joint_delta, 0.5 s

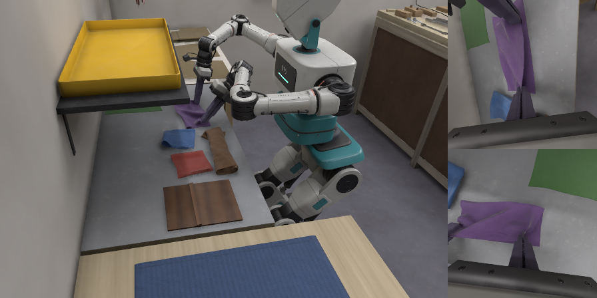R joints 111 66 -108 119 -90 77 -131, 441 -283 29, 21 5 -98, 6 -100 -4, 3. L joints 87 -6 -90 103 50 -102 18, 435 -102 31, 61 -1 -79, -79 -6 -61, 2. Torso joints 206. Base. Camera 657 1172 756, -19 -80 -56, -97 22 1

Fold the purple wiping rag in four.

R499497489501493489504497 L451457503482432423496499 T504 B500500500
